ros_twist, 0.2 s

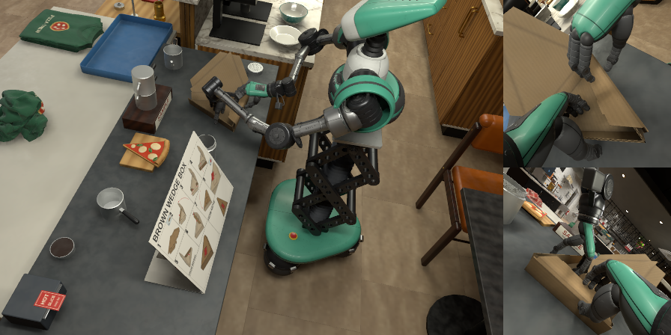R 446 -46 935, 45 -6 -89, 89 6 44, 30, tips 13 25 124, 21 70 125, 4 70 125, -12 71 122, -28 73 109. L 534 21 904, 1 16 -99, 3 99 16, 69, tips 15 -4 124, 23 -87 125, 3 -89 125, -12 -90 122, -28 -92 108. Base. Camera 299 1255 2096, 3 -64 -77, -98 -17 10

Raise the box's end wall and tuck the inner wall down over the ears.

right_twist: {linear: {x: 0.003, y: -0.012, z: -0.003}, angular: {x: 0.19, y: 0.09, z: -0.25}}
right_gripper: {position: 0.030}
right_thumb: {thumb_x: 0.008, thumb_y: -0.004, thumb_z: 0.004}
right_index: {index_x: 0.002, index_y: -0.004, index_z: -0.005}
right_middle: {middle_x: 0.000, middle_y: 0.000, middle_z: 0.000}
right_ring: {ring_x: 0.000, ring_y: 0.000, ring_z: 0.000}
right_little: {little_x: 0.000, little_y: 0.000, little_z: 0.000}
left_twist: {linear: {x: 0.000, y: 0.000, z: 0.000}, angular: {x: 0.00, y: 0.00, z: 0.00}}
left_gripper: {position: 0.068}
left_thumb: {thumb_x: 0.000, thumb_y: 0.000, thumb_z: 0.000}
left_index: {index_x: -0.007, index_y: -0.006, index_z: 0.002}
left_middle: {middle_x: 0.000, middle_y: 0.000, middle_z: 0.000}
left_ring: {ring_x: 0.000, ring_y: 0.000, ring_z: 0.000}
left_little: {little_x: 0.000, little_y: 0.000, little_z: 0.000}
cmd_vel: {linear: {x: 0.000, y: 0.000}, angular: {z: 0.00}}
